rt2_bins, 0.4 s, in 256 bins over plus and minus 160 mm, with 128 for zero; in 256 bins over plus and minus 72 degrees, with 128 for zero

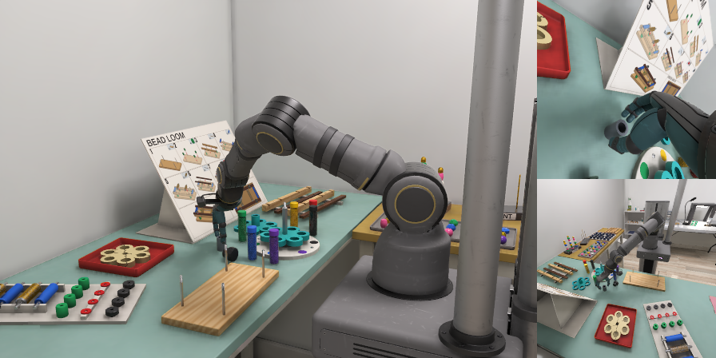R 586 -220 39, 0 1 -100, 67 -74 0, 38, tips 13 14 104, 18 65 105, 4 64 105. Base. Camera -102 894 501, 43 -87 -23, -90 -44 -1

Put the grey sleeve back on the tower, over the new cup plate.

0 128 128 127 128 128 128 140 128 131 128 128 126 128 128 126 128 128 128 128
